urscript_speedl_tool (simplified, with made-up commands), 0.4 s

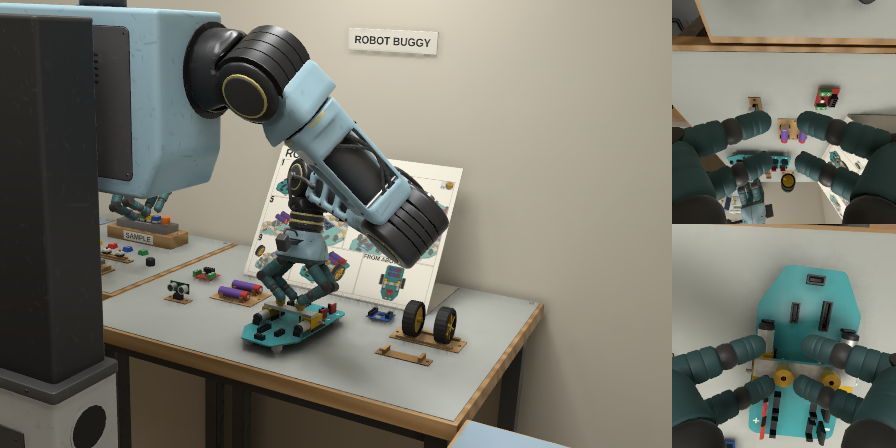R -50 472 1222, -10 97 -22, -92 0 40, 23, tips 19 -20 109, 19 19 109, -19 15 109, -19 -15 109. L -363 402 1498, 36 91 -18, 45 0 89, 16, tips 19 16 109, 19 -16 109, -19 -16 109, -19 16 109. Base. Camera 534, 1 25 97, 100 -4 0

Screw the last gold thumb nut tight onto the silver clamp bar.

right: speedl(in_tool([-0.016, -0.036, -0.008, 0.49, 0.00, -1.99]), a=5)
right: rq_move(214)
right: set_thumb([0.000, 0.006, 0.000])
right: set_index([0.000, -0.006, 0.000])
right: set_middle([0.000, 0.000, 0.000])
right: set_ring([0.000, 0.000, 0.000])
left: speedl(in_tool([0.000, 0.000, 0.000, 0.00, 0.00, 0.00]), a=5)
left: rq_move(217)
left: set_thumb([0.000, 0.000, 0.000])
left: set_index([0.000, 0.000, 0.000])
left: set_middle([0.000, 0.000, 0.000])
left: set_ring([0.000, 0.000, 0.000])
set_base([0.000, 0.000, 0.000])
